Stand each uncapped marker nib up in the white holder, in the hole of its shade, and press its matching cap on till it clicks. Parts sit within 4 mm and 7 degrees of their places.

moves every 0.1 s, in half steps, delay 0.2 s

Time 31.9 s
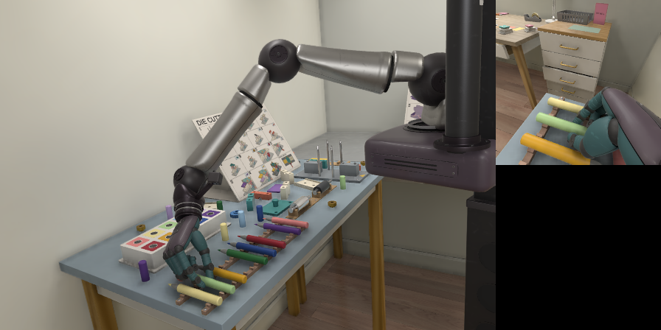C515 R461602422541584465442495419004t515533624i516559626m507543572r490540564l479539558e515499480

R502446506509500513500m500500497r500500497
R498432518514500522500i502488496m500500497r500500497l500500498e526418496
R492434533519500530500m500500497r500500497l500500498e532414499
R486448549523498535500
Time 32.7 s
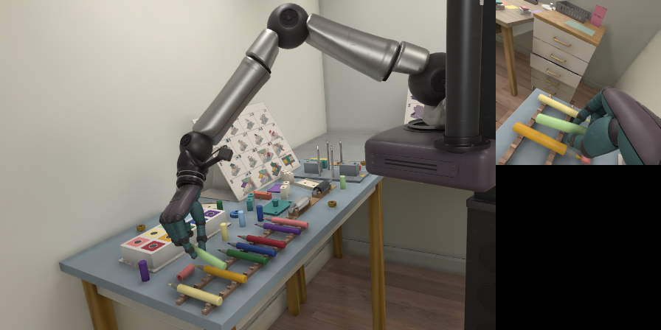C515 R457588431518596481444494418004t515533624i516559626m507544565r491540558l479540552e522481481

R479474564526498540500
R481474563526500540500
R479476564526500540500r500502499
R481476566525500539500
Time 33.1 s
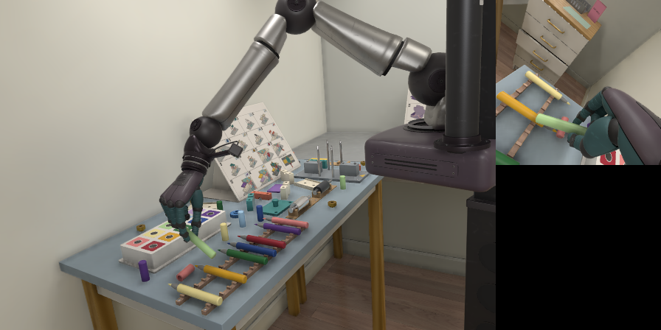C515 R453584443496600496446495416004t515533624i516559626m507545563r490541557l478541551e527473485

R482476564525498539500
R482476564525498539500
R482478564525498539500
R481480566525500539500
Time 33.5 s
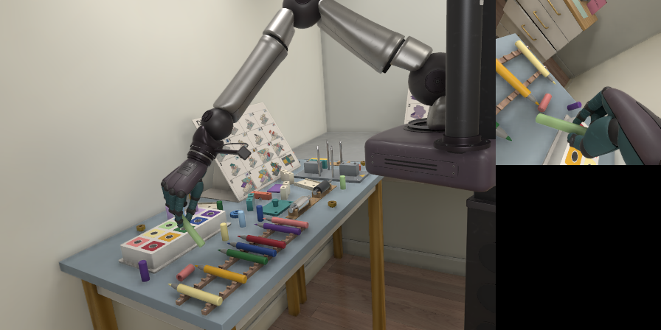C515 R448580455473596511447495415004t515533624i516559626m507545563r490543556l478541551e533469494

R479480564526500540500
R479478564526500540500
R478478565526498540500
R478478565525498539500e533568587
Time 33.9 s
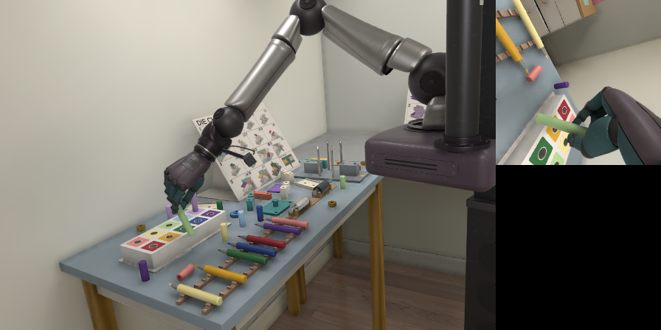C515 R444577466453584525448497414004t515533624i516559626m507545563r490543556l478541551e538473508

R476484562524498537500e528578581
R470492558523500535500e520588569
R466502549521500532500
R467512536516500526500
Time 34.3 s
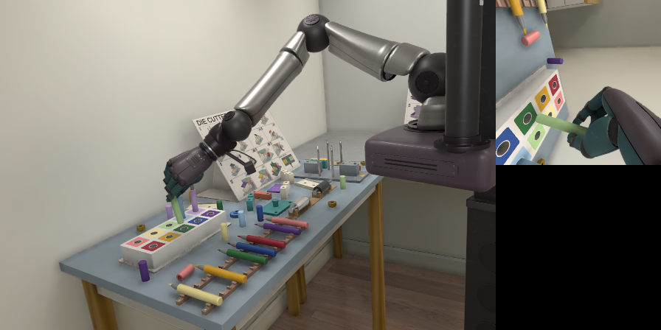C515 R439573478436567536450499413004t515533624i516559626m507545563r490543556l478541551e544484522

R475512520512500516500
R487508509
Rt502512496
hold
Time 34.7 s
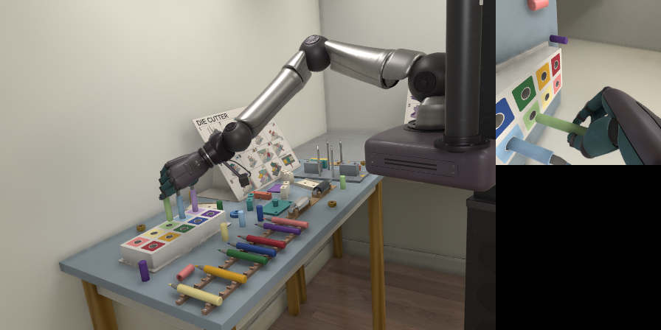C515 R433574484427554542450500413004t515533624i516559626m507545563r490543556l478541551e545497530

hold
R502500499498500501500
R502504499
R499508498497500500500
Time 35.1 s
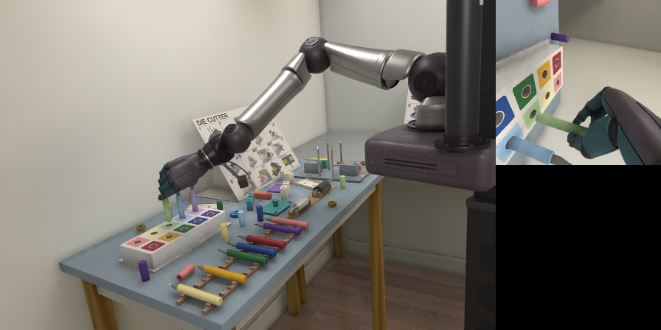C515 R433575484427554543450500413004t515533624i516559626m507545563r490543556l478541551e545498530

R500512500
R502512499
R502514499
R502512499
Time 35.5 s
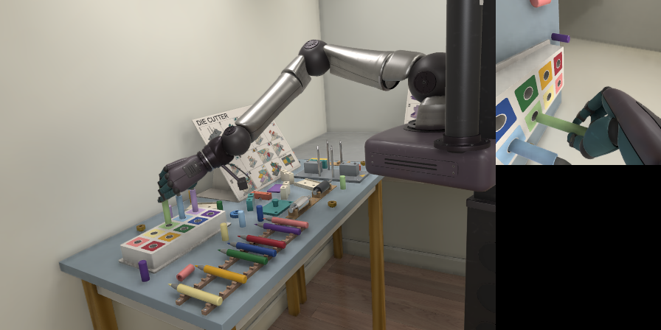C515 R432576484427554542450499413004t515533624i516559626m507545563r490543556l478541551e545500530

R502512499
R504512499
R504512499
R503512500
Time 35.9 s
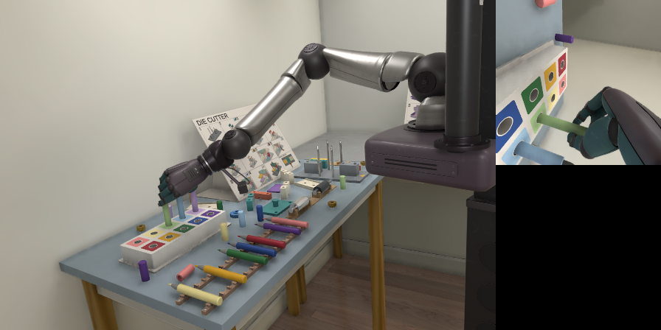C515 R432579484427554542450499413004t515533624i516559626m507545563r490543556l478541551e544502531

R503512500
R502514499
R502514499
R503512500
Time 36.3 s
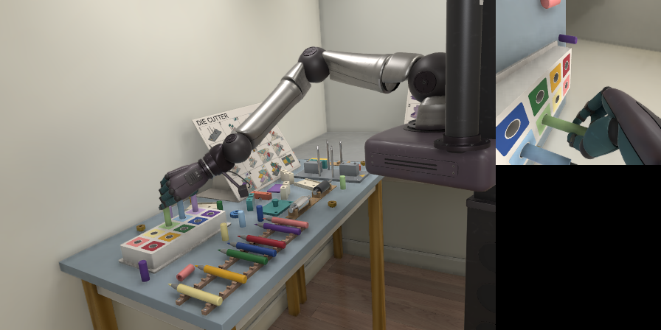C515 R432581484427554542450499413004t515533624i516559626m507545563r490543556l478541551e544504531

R503512500
R503512500
R503512500
R502512499
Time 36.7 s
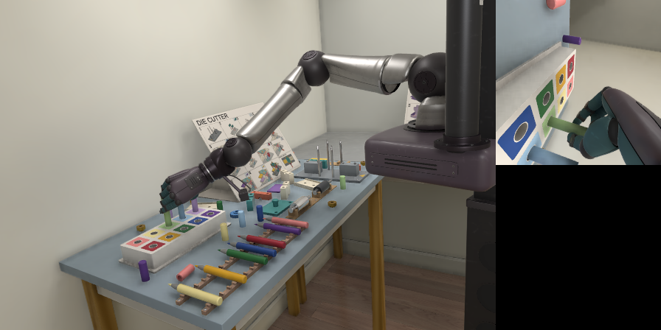C515 R432584484427554542450499413004t515533624i516559626m507545563r490543556l478541551e544507531

R502512499e501526504
R502510499e505520506
Re504516505
hold
